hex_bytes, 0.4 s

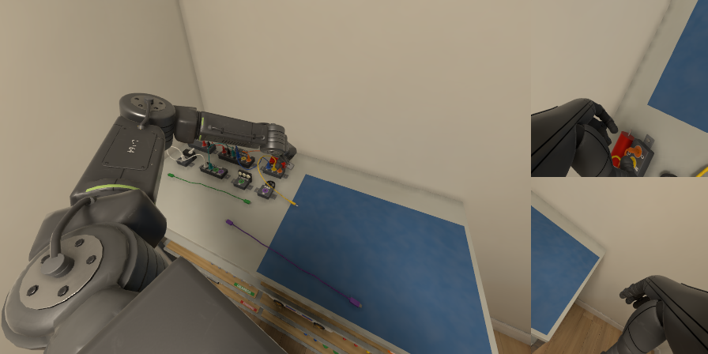R 510 313 -96, 0 100 0, 59 0 81, 81, tips 13 -10 103, 18 89 104, 3 90 105, -11 90 102, -24 88 86. L 68 492 545, -15 97 18, -69 2 -72, 21, tips 14 -16 91, 14 -62 92, 6 -37 62, -9 -34 55, -18 -33 50. Base. Head 37 46. Camera 622, 0 72 70, 100 0 0

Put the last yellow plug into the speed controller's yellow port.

8008008008008008000008008008008008008008008008008008008008008008009BB93188F7DFB8C7A4BF4800800800800800800800800800800800800800800800800800800800800
